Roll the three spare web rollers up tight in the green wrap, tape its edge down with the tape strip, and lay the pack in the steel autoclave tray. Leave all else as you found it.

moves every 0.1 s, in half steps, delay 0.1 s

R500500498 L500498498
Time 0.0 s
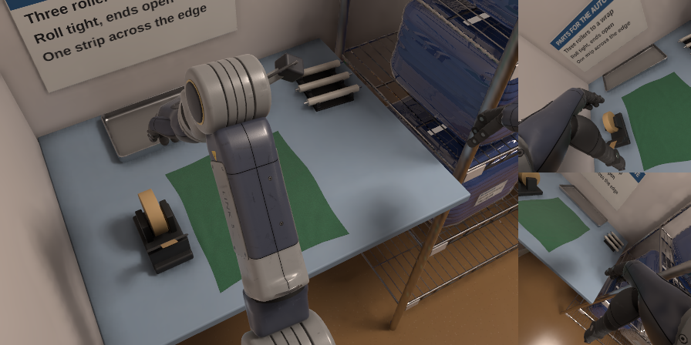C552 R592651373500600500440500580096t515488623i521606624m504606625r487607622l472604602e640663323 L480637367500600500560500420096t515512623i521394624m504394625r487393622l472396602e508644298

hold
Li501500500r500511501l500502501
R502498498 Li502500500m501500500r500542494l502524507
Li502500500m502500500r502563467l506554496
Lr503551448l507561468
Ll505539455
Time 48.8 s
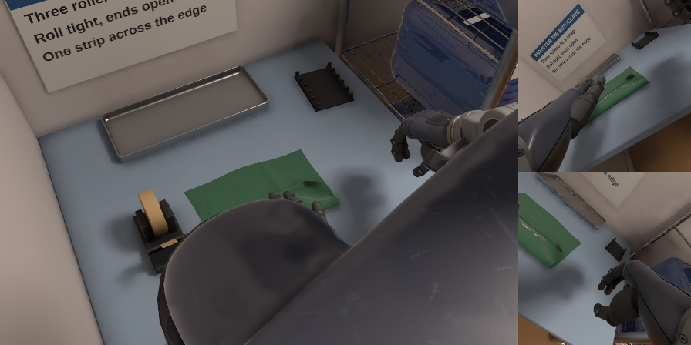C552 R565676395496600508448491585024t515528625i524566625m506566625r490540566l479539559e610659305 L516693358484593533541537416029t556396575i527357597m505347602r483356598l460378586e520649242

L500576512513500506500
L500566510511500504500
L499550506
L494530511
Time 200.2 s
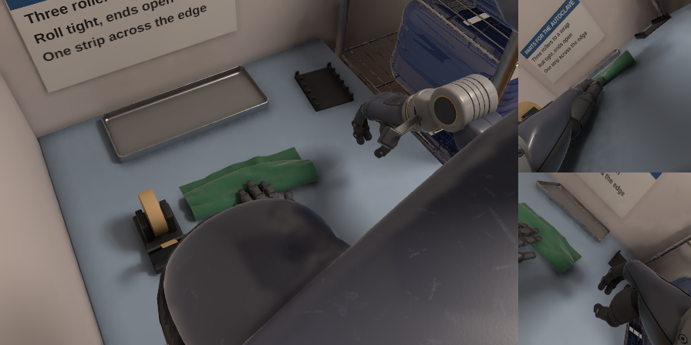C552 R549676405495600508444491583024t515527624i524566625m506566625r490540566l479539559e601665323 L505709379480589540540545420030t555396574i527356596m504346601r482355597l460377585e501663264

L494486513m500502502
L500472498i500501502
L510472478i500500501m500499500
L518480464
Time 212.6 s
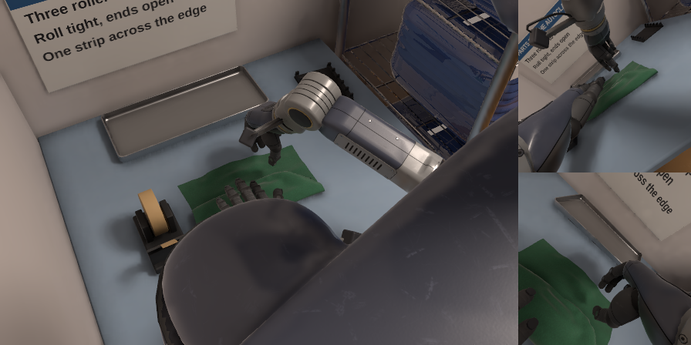C552 R503687413500600500441499581030t516525624i523569625m506571625r490540566l479539559e583663352 L498685364493598520532522408028t555396574i527360601m504347602r482356598l460377585e500659254

R534496510502494502500 L478468504
R513500504m500499500 L494488501
hold
Rr501500500 L502500498500500500500
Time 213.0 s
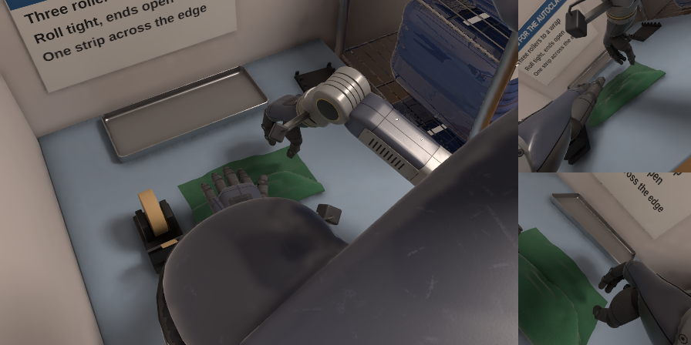C552 R509686415498600502438497579030t515524624i523569626m506570625r490540566l479539560e585663350 L494680364496599514528514405028t555396574i527360601m504347602r482356598l460377585e501661259

R500498498
Li500497496
Lt509506503i499500500m500502502
Lt522530519i499512511m501511511r500516513l501506506
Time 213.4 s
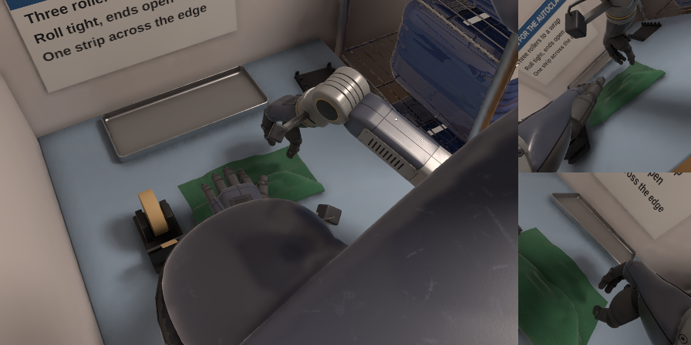C552 R509686415499600502438498579030t515524624i523569626m506569625r491540566l479539560e585663350 L494680364496599514528514405028t555396574i526360601m504347602r482356598l460377585e501661259

Lt516560537i498525519m502528519r504567521l505537520
Lt484584546i498526518m502534519r507598490l515573505
Lt446586532i499519510m501532512r507581455l517574472
Lt449559514i499511505m500520505l507545460
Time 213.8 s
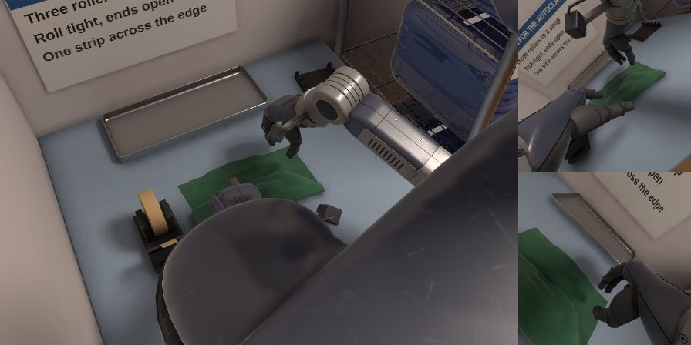C552 R509686415499600502438498579030t515524624i523569626m506569625r491540566l479539560e585663350 L494680364496599514528514405069t564466618i524386621m506378623r488443607l473435601e501661259

Lt465530500m500511501l506512472
Lt487513497m500504500r500501493l504500489
L498498500t492499499i500507501m500505500r500500496l502499494
L486500515498502500500t496487500i500512501m500512500
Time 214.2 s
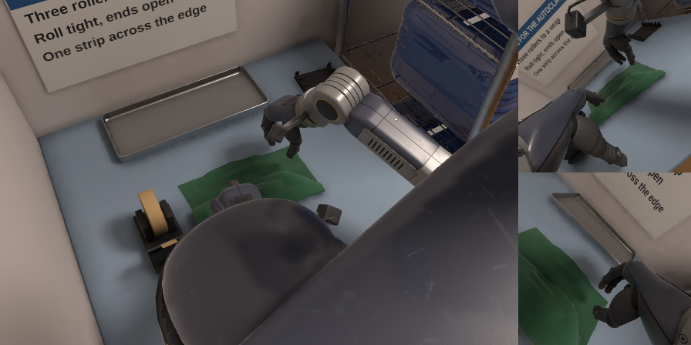C552 R509686415499600502438498579030t515524624i523569626m506569625r491540566l479539560e585663350 L494680364496599514528514405096t519511624i523394624m506394625r490461569l478462562e501661259

L475502533t497486500i500513500m500513500
L468504540498502498500t499488500i500512500m500512500
L466504540498502498500t500487500i500513500m500512500
L466502540498502500500t500486500i500513500m500512500
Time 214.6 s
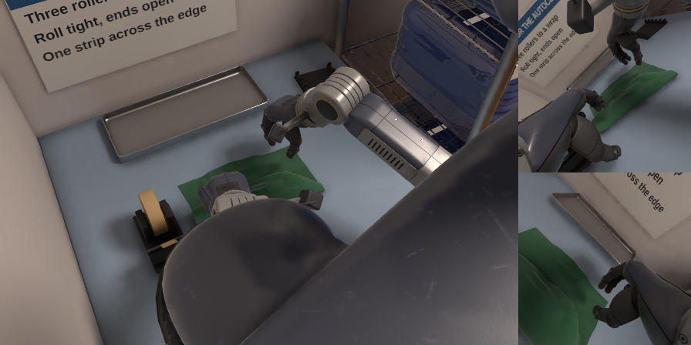C552 R509687415499600502438498579030t515524624i523569626m506569625r491540566l479539560e585663350 L488681371497599512527512404070t515495624i523411625m506409625r490460567l479461559e502664268

L466502538498502500500t500487500i500512500m500512500
L466504538498502500500t500490500i500512500m500512500
L468504538t500492500i500505500m500512500
L470504536498502500500t500498500i500505500m500505500
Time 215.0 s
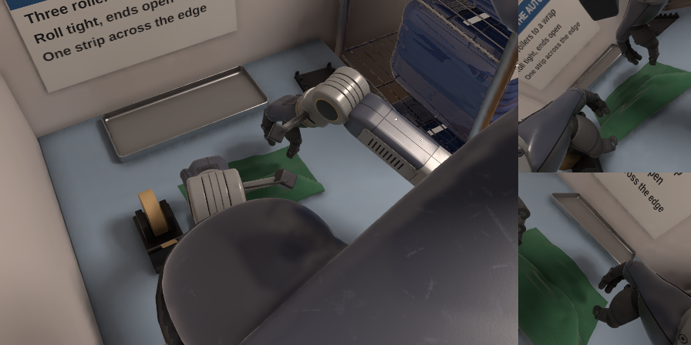C552 R509686415499600502438497579030t515524624i523569626m506569625r491540566l479539560e585663350 L480682380497599510525510404039t515480624i523427625m506424625r490460567l479461559e503666280

L473504533t500498500i500503500m500504500
L478504528498502500500i500502500m500501500r500500499
L484504523t500494499i500503500m500504499r500500497l500500498
L489506520498500498500t500499500i501500500m500501500r500499500l500501500
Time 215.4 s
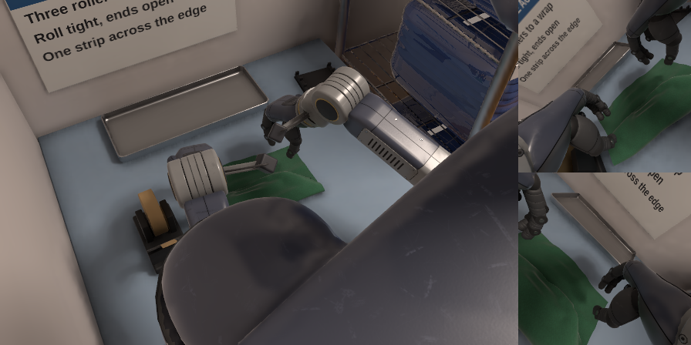C552 R509686415499600502438498579030t515524624i523569626m506569625r491540566l479539560e585663350 L474683388498600508524508403031t515476624i523430625m506430625r490460565l479461559e502666292

L492508515t500496499i500503499m500502499r500499499l500500499
L492506515498500500500t500502500i500499500m500499500r500500501l500500501
L492506515498500500500i500499500
L494506515498500500500t500502501m500499501
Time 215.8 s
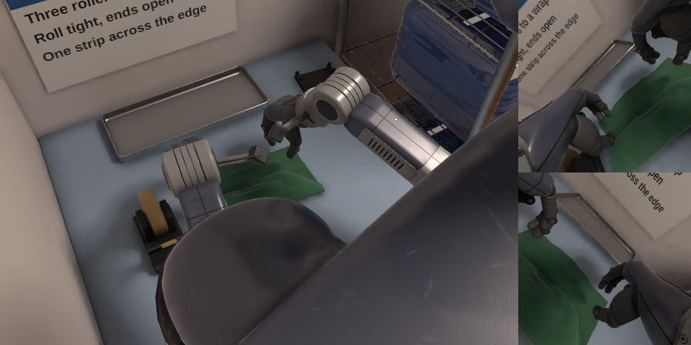C552 R509686415499600502438498579030t515524624i523569626m506569625r491540566l479539560e585663350 L472685392498600506524506403028t515474624i524431625m506431624r490460565l478461559e502666295

L494506513498498500500
L494506513498500498500
L494508515496500499500
L494506515
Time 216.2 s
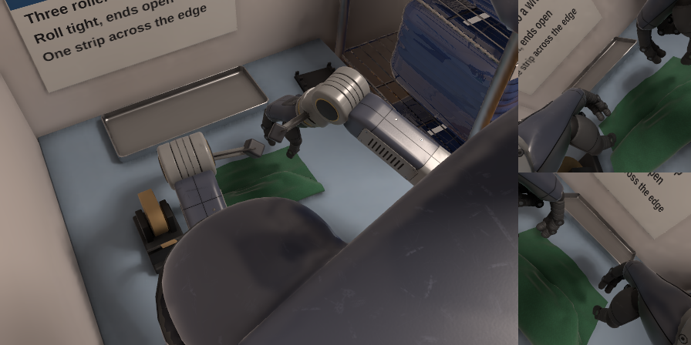C552 R509686415499600502438498579030t515524624i523569626m506569625r491540566l479539560e585663350 L470687395499600503524503403030t515476625i524430625m506430625r490460566l478461559e501665301

L494506513498500500500
L495504509
hold
hold
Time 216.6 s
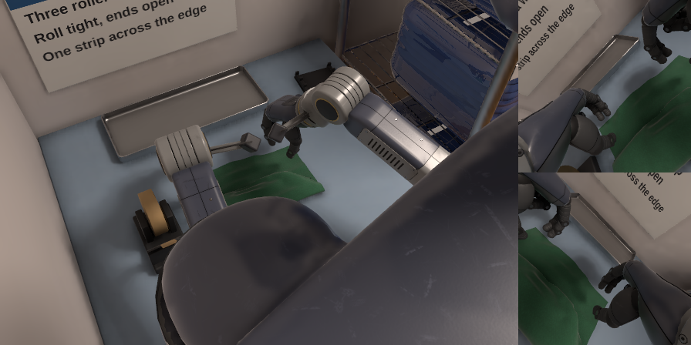C552 R509686415499600502438498579030t515524624i523569626m506569625r491540566l479539560e585663350 L469688398499600502524502403030t515476625i524430625m506430625r490460566l478461559e501664303

hold
R500512498 L502510498
R500526498 L501520496
R502532498 L501524496
R502530498 L499524496
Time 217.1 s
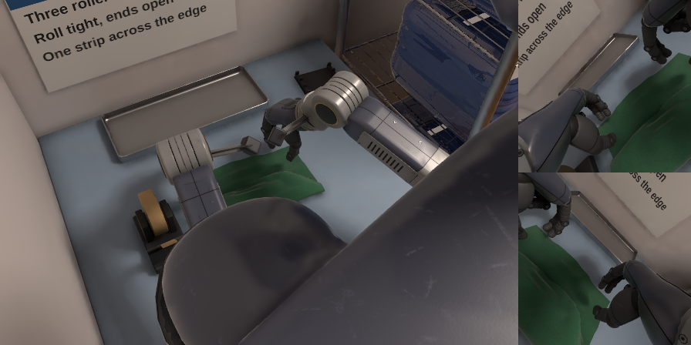C552 R509690415499600502438498579030t515524624i523569626m506569625r491540566l479539560e586664349 L469691397499600502524502403030t515476625i524430625m506430625r490460566l478461559e501665302

R502524498 L500520498
R502516498 L502514498
R500508500 L502508500
hold
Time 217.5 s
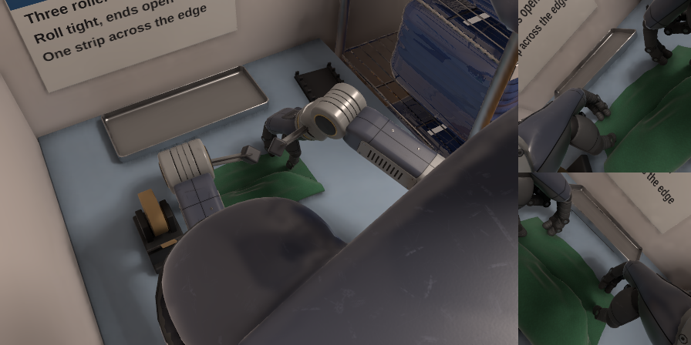C552 R509695415498600502438497579030t515524624i523569626m506569625r491540566l479539560e587664348 L469695397499600502524503403030t515476625i524430625m506430625r490460566l478461559e501665301

hold
R502504500 L500504498
R502502498t500504500i500495500m500496500 L500502498t501495500i500503500m500504500
Rt500505500i500494500m500495500 Lt500494500i500504500m500505500
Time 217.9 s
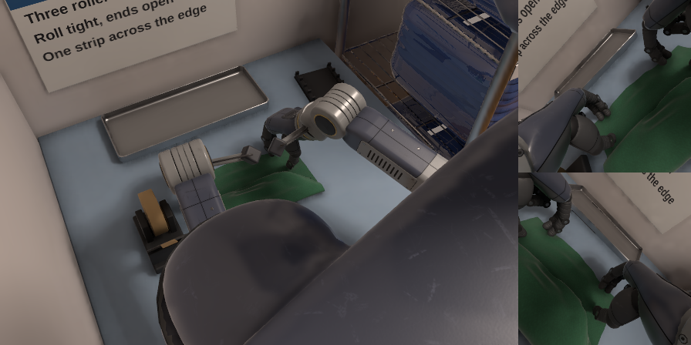C552 R509695415498600502438498579031t515524624i523569626m506569625r491540566l479539560e586664348 L469695397499600502524503403030t515476625i524430625m506430625r490460566l478461559e501665301

Ri500494500m500495500 Lt500494500m500505500
Rt500505500i500494500m500495500 L502502498t500495500i500504500m500505500
Rt500504500i500494500m500495500 Lt500495500i500504500m500505500
Rt500504500i500494500m500495500 Lt500495500m500505500
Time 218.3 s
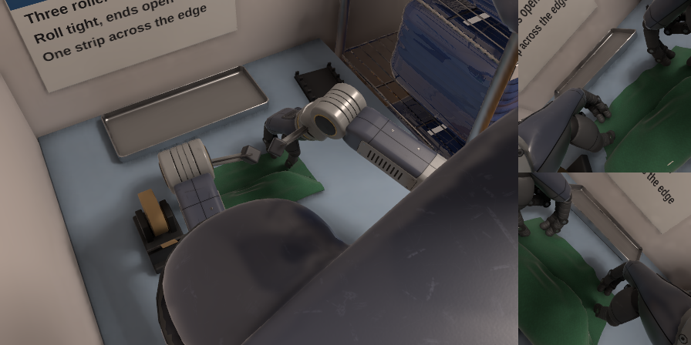C552 R509695415499600502438498579020t515528624i523562626m506563625r491540566l479539560e586664348 L469695397499600502524502403020t515470625i524435625m506436625r490460566l478461559e501665301

Rt500504500i500493500m500495500 Lt500494500i500504501m500505500
Rt500505500i500493500m500495500 Lt500494500i500504501m500505500
Rt500505500i500493499m500495500 Lt500494500i500505500m500505500
Rt500505500i500493498m500495500 Lt500494499i500507499m500505499
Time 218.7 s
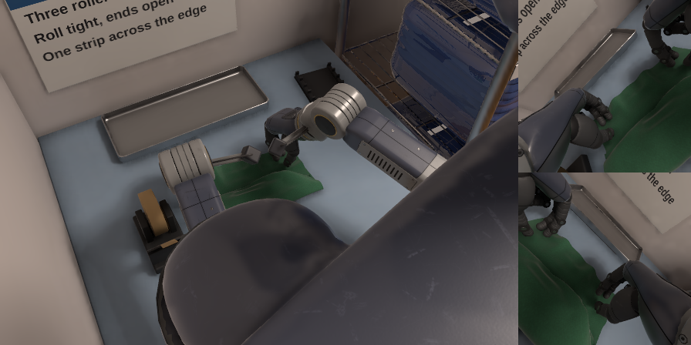C552 R509695415498600502438497579006t515534625i524553626m506556625r491540566l479539560e586664348 L469695397499600502524503403008t515464625i524440626m506443626r490460566l478461559e501665301

Rt500505500i500495499m500495500 Lt500493499i500507499m500505499
Rt500505500m500495500 Lt500493500i500506500m500505500
R502502500t500506500i500498500m500495500 Li500505500m500504500
Rt500506500m500495500 Lt500495499i500505499m500505500
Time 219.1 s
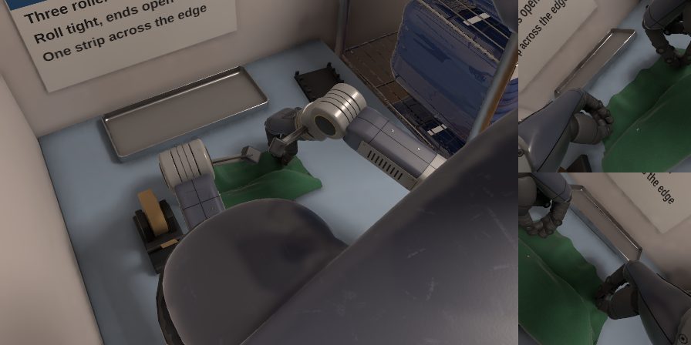C552 R509694415498600502438497579000t515538625i524548625m506550626r491540566l479539560e586664348 L469695397499600502524503403000t515458625i524448626m506449626r490460566l478461559e501665301

Rt500508499 Lt500494498i499503499m500503499
Rt500508499m500498499 Lt501485495i498508497m500508496r500499498l501500499
Rt501511496i498496498m500495497r500500499l500500499 Lt502476491i497511496m499511494r500500497l501500497
Rt502519493i497492497m499491495r500500497l500500497 Lt503474490i496512496m498512494
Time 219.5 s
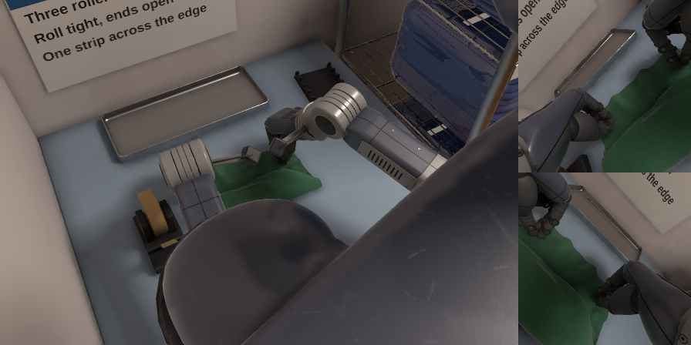C552 R509694415498600502438497579000t515540626i524547625m506548626r491540566l479539560e586664348 L469695397499600502524503403000t515457625i524451625m507450626r490460565l479461559e501665301

R502502500t502525488i496490495m498488493 L502500500t502475490r500500497l501500497
R503494495r500500497l501500497 L503492495t502474490i495511495m497513494r500500497
R505484493t502524490r500500497l501500497 L503484493i496512495l501499498
R505476491t502523490 L505476491t502473489r500500497l500500498
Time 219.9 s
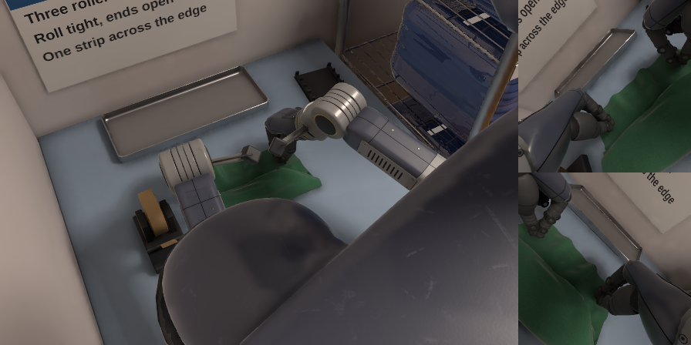C552 R509694415499600502438498579000t515542625i524547625m507547626r491540563l479539557e587664348 L469694397499600502524502403000t515457625i523452625m507452626r490460561l479461556e501665300

R506474487r499500497l500500498 L506474489m500511493l500500498
R506474487r499500497l500500498 L508474486r500499497l500500498
R506476487t500502499i499502500m499503499r499501498l500501499 L506476487t501501499i501499500m502497499r499499499l500499499
Rr500502501l500501501 L503486491r499499502l500500502
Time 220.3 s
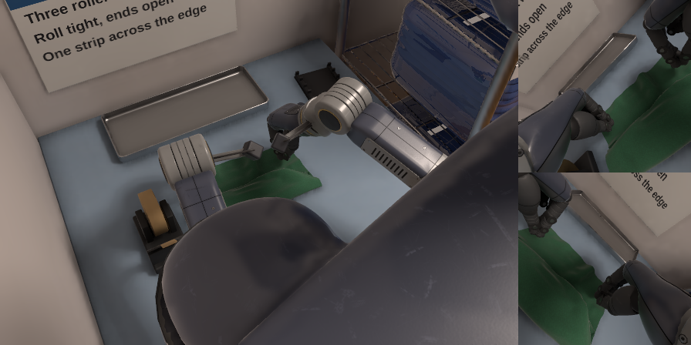C552 R510688413498600502438497579000t515542625i524548625m507547625r490540559l479539553e587664347 L471688395499600503524503403000t514455625i522451625m505452626r491460558l479460553e501665300

R502496498t500506498i499500500m499501499r500501504l500500503 Li501499500r500500505l500500504
Rt501515495i498494498m499495497r500501499l500501499 Lt501496498i500500499m500501499r500500505l500501505
Rt500507498i499497499m500498499 L502498500l500500502
Rt500504499
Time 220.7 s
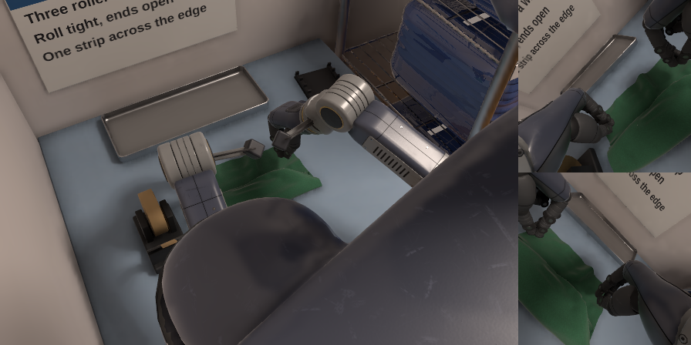C552 R510687412499600502438498579000t515543624i524551625m506550625r490541561l479540555e587664348 L471687394499600502524502403000t514459625i523452625m506450625r490459562l478460556e501665300

Ri500498499r500501500l501500500 Li501498500l501500500
Rr500500502l500499502 Lt501496499
hold
Rm500499500 Lt500497499
Rr500500501l501500501
Rt500504498 Li501497500
Rt500503498
Rr500500501l500500501
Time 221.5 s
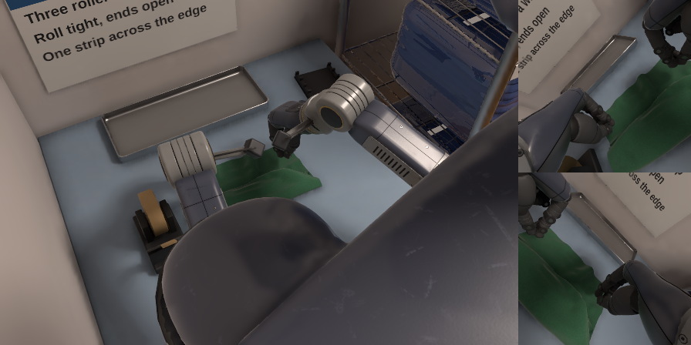C552 R510687412499600502438498579000t515543624i524551625m506551625r490541561l479540555e587664348 L471687394499600502524502403000t514459625i524452625m506450625r490459564l479461557e501665300

Rt500504498
Rt500504499r500500499l500500499
Rl500500499 Lm500500501
Lm500500501
Lt500498499m500499500
Li501497501r500500501l500500501
Lm500500499
Lt500497499i501498500m500501500
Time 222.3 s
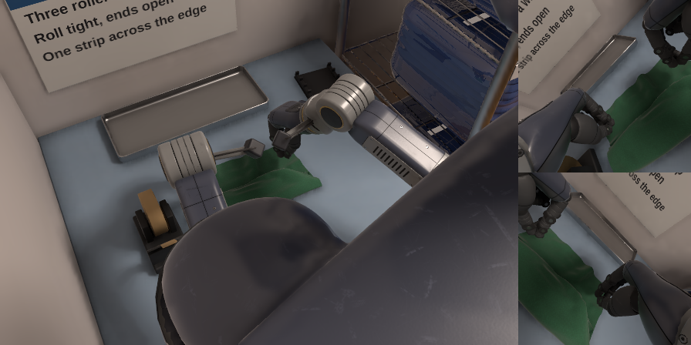C552 R510687412499600502438498579000t515543624i524551625m506550625r490541561l478540555e587664348 L471687394499600502524502403000t514459624i524451625m506450625r490459564l479461558e501665300

Lt500496499r500500499l500500499
Lm500501500r500500498l500500498
Lt499497499i501497500
Lt499498499r500500499l501500500
Lr500500501
hold
Lt500497499l500500501
hold
hold
hold
Rm499499499 Lr500500499l500500499
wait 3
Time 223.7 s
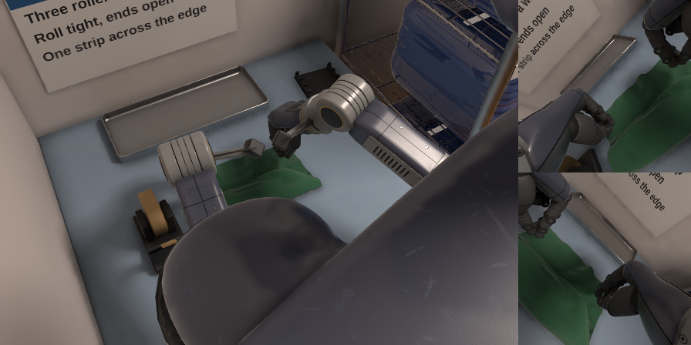C552 R510687412499600502438498579000t515543624i524551625m505550625r490541561l478540555e587664348 L471687394499600502524502403000t514459624i524452625m506450625r490460563l478461557e501665300

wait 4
Rt501504499
Rm501499500
hold
Li500498500
hold
hold
hold
Lt500496498
hold
Li501498500r500500499
Li501498500l501499499
Rt500500499i500503501m499498498 Lr500499498
Rt499484503i501518504m499491487r500500501 Ll500499499
Rt500471503i499537503m498487469r500500502l501500501 Ll500500499
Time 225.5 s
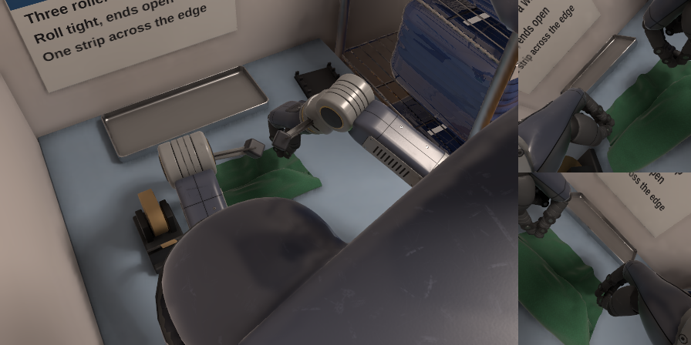C552 R510687412499600502438498579000t516540625i525556627m505547622r490541561l478540555e587664348 L471687394499600502524502403000t514459624i524452625m506450625r490459561l479460556e501665300

Rt498455500i492546498m501492461r500499503l501499502
Rt501464498i492534496m501503465r500498503l501498503
Rt501475496i494520495r500499503 Li501497500
Rt501486496i497508497l500500502
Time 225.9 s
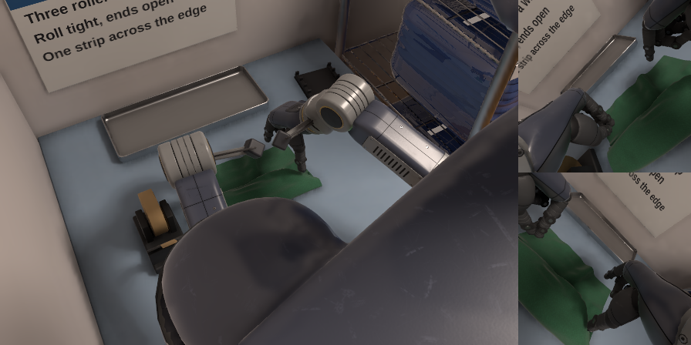C552 R510687412499600502438498579059t515497626i518601626m506541579r490540564l479538558e587664348 L471687394499600502524502403000t514459624i524452625m506450625r490459561l479460555e501665300

Rt500493498m500501498 Lt499496499
Rr500501501
Ri499502499
Rl500500501
hold
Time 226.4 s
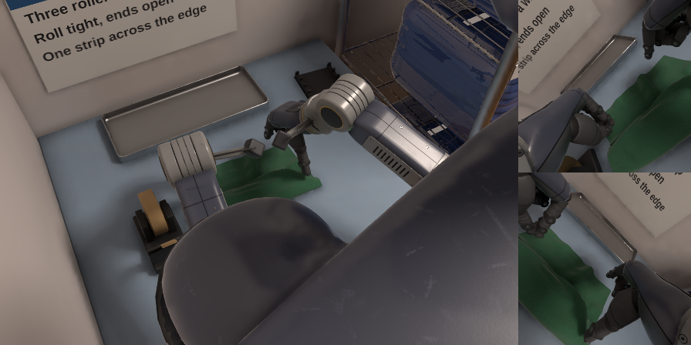C552 R510687412499600502438498579070t515488623i515602625m506544575r490541566l479539560e587664348 L471687394499600502524502403000t514459624i524452625m506450625r490459561l479460555e501665300

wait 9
Lt500497499
hold
hold
Lt500497498
hold
hold
Lt500496499
hold
hold
hold
hold
R496498501498502498500t500512501i500492500 L496496503500506500500t500498499i502493502m500499500
R490498504495502497500t500516501i500488500 L491494510498512500500t499507500i502488502m500490501r500500502l500500501
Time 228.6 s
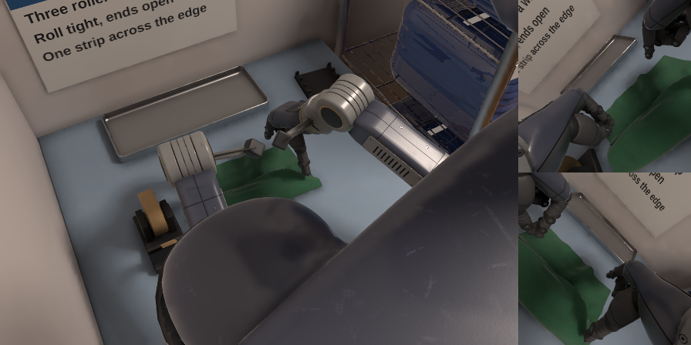C552 R510687412499600501439498579067t515491624i515601625m506544575r490541566l479539560e586664348 L471687394499600502522502403000t514459623i524452625m506450625r490459561l479460555e501665300

R489498504493502495500t500514500i500488500 L488492512498514500500t499518501i502480502m500484501l500500502
R489498504493504495500t500512500i500488500 L488492512500514500500t500522500i501478500m500483500
R489498504493504495500t500514500i500486500 L490492512500514500500t501515500i500484499m500485500r500500502l500500502
R489496504493502495500t500514500i500487500 L491490510500514498500i499491499m500491500
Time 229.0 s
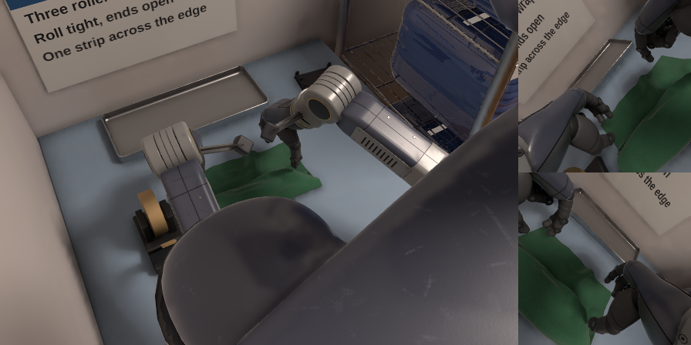C552 R508687413502600497440504580043t515507624i515586625m506544575r490541566l479539560e583663352 L468686397499600501513502401029t514477624i526432627m506434625r490459563l478460557e500664304

R489496504491502495500t500511500i500488500 L491490510498514500500i499497499r500500502e497490531
R489498506491502495500t500509500i500488500 L490492512498514500500i499500499m500499500l500500501
R489498506493502495500t500508500i500495500 L492492512500516500500t500499501r500501501
R489498504493504495500t500507500i500495500 L490492510500514500500r500501501
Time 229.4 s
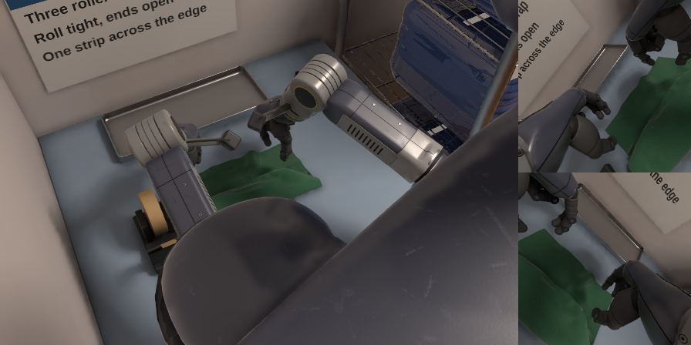C552 R505687415506599490442511581020t515521624i515570625m506543575r490541566l479539560e579660357 L466684400500600500502500400038t514480624i524427626m506427626r490459565l478460558e498662310

R489498504493504495500t500501499i500496499m500500499l500500499 L490492510498514500500l501501501
R489496504493502497500t500507498i501488497m500500497r500500498l500501498 L490492510498514500500t501499500m500501500
R490496504493502497500t500501500i500499500m500501500r499500500l500501500 L495494507500508500500
R491498506493502495500t501508499i501494499m500500499r500500499l500500499
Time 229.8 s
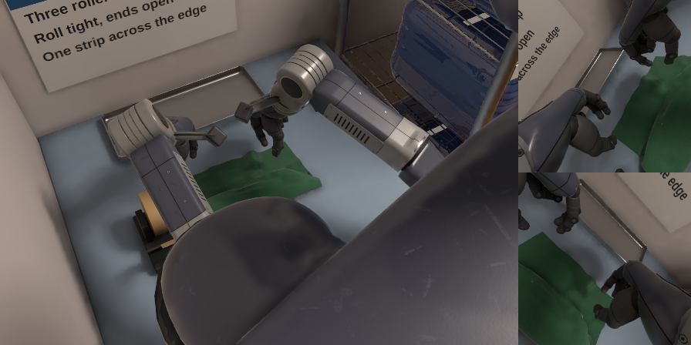C552 R502687416510598484445519581009t515528623i516562624m506544573r490541565l479539559e574657361 L463683403500600499491499400037t515479625i524427625m506428626r490460566l479461560e495660316

R489498506493504495500t500498501i499505501m500500502r500500501l500500501 L502498498
R489498504493504495500t500503500i500497500m500500501
R489498504493502495500t499497501i499504501
R489498506493502495500
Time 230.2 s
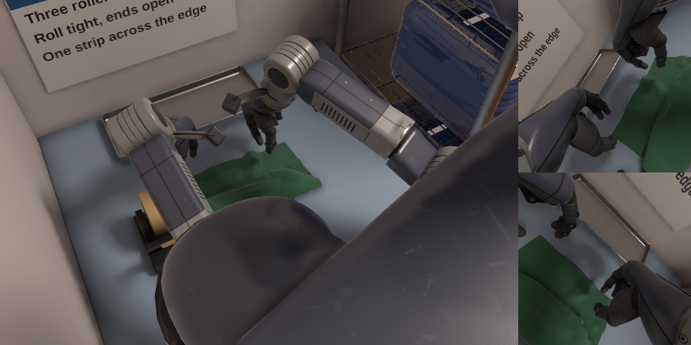C552 R499686417513597478447525581009t515530624i516563625m506544574r490541566l478539559e569653365 L463683402500600500491500400036t515479624i524427625m506428626r490460566l479461560e495660316

R489498506493502495500
R490498504493502495500
R490498504493504497500
R489496504493504497500
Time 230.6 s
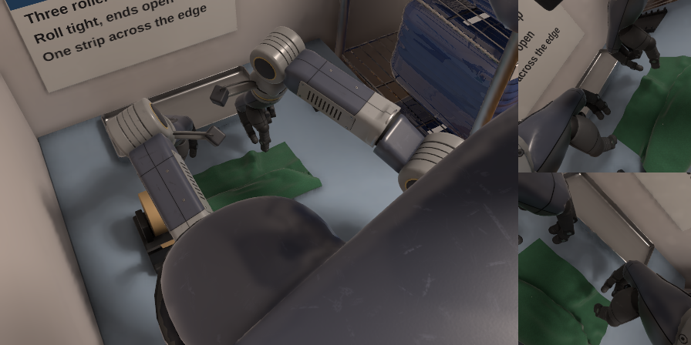C552 R497686418516595473450531581012t515528624i515565625m506544574r490541566l478539559e566650368 L463683403500600500491500400036t515479624i524427625m506428626r490460566l479461560e495660316

R489496506493502495500
R491498506493502495500
R491500506493502495500
R490500504495502497500
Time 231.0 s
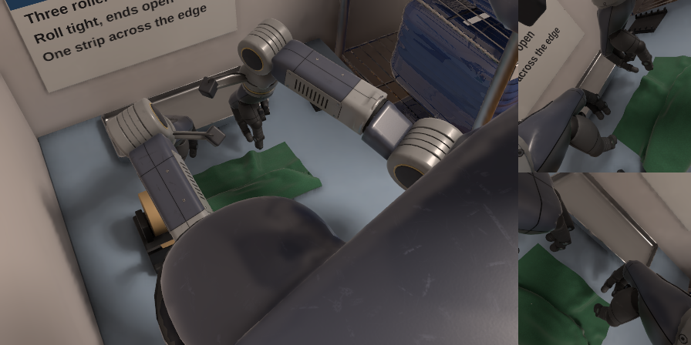C552 R495686419519593468453538580012t515528624i515565625m506544574r490541566l478539559e561646371 L463683402500600500491500400036t515479624i524427625m506428626r490460566l479461560e495660316

R494508501498502498500
R498518498498502498500
R502524498
R501526496
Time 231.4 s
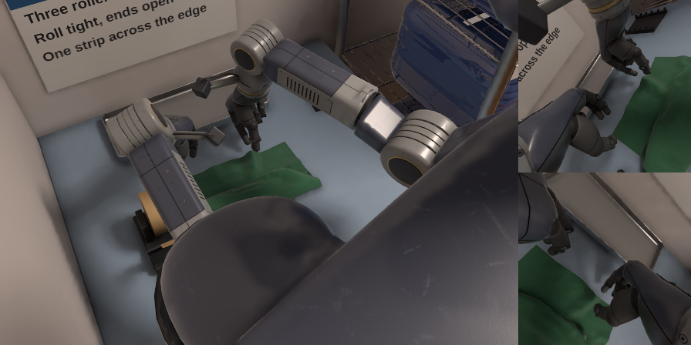C552 R493689420520591465455541579012t515528624i515565625m506544574r490541566l478539559e559643372 L463683402500600500491500400036t515479624i524427625m506428626r490460566l479461560e495660316

R503518495
R502504498
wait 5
R504498497
hold
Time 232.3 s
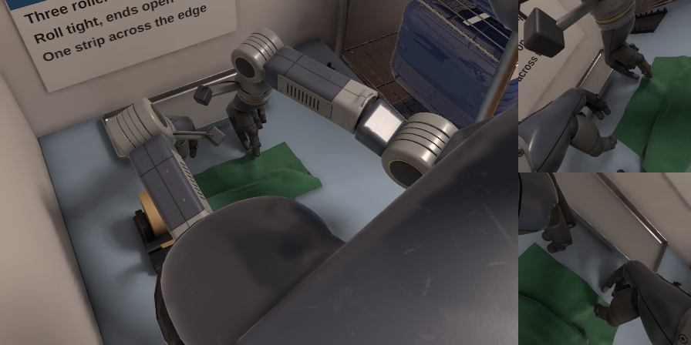C552 R493692419520591465455540579012t515528624i515565625m506544574r490541566l478539559e559644372 L463683402500600500491499400036t515479624i524427625m506428626r490460566l479461560e495660316

hold
hold
R503502495
R505506491
R506504489
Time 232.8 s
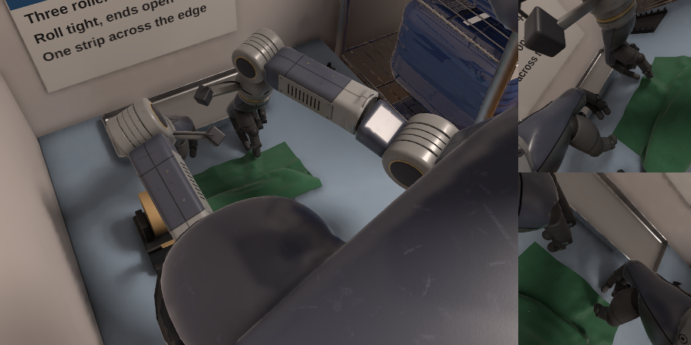C552 R494692419520591465455541579012t515528624i515565625m506544574r490541566l478539559e559644371 L463683402500600500491500400036t515479624i524427625m506428626r490460566l479461560e495660316

R508500486
R508498486
R506498487
R505498491
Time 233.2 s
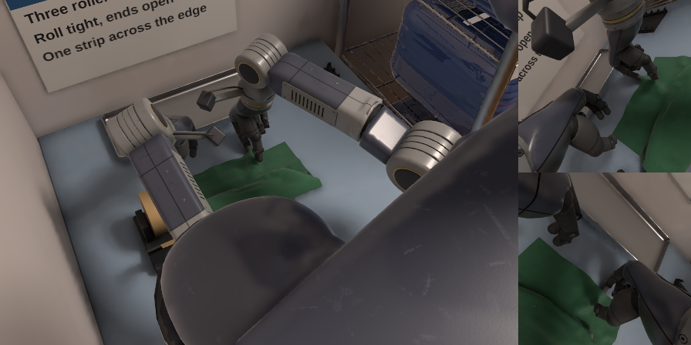C552 R495693417520591465455540579012t515528624i515565625m506544574r490541566l478539559e561647370 L463683402500600500491500400036t515479624i524427625m506428626r490460566l479461560e495660316

hold
hold
Rt500504500i500497500
Rt500505500i500496500
Rt500505500
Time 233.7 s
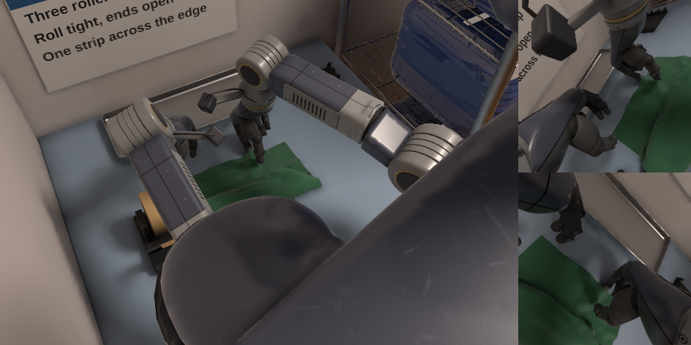C552 R495693416520591465455540579010t515529624i515564625m506544574r490541566l478539559e561647369 L463683402500600500491499400036t515479624i524427625m506428626r490460566l479461560e495660316

Rt500504500i500496500
Rt500504500i500496500
Rt500504500i500496500
Rt500504500i501496500
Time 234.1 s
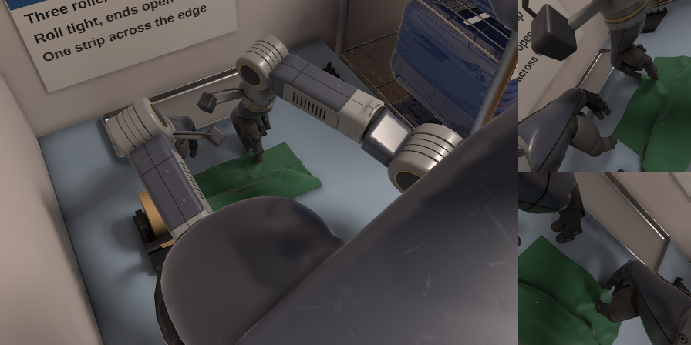C552 R495693416520591465455541579003t515534624i516560625m506544574r490541566l478539559e561647369 L463683402500600500491500400036t515479624i524427625m506428626r490460566l479461560e495660316

Rt500504500i501496500
Rt500504500i501496500
Rt500504500i500496500
Rt500504500i500496500
